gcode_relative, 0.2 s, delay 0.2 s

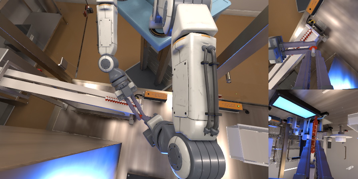R 644 484 288, 4 90 -43, -100 4 0, 9. L 645 515 344, -1 -44 -90, 3 90 -44, 10. Camera 706 549 785, -20 -32 -92, -81 59 -3

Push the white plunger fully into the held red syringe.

T1 G91 G1 X0.0 Y0.0 Z0.0 A0.0 B0.0 C0.0 S0.0
T2 G91 G1 X-0.3 Y-4.2 Z-8.8 A0.0 B0.0 C0.0 S0.0
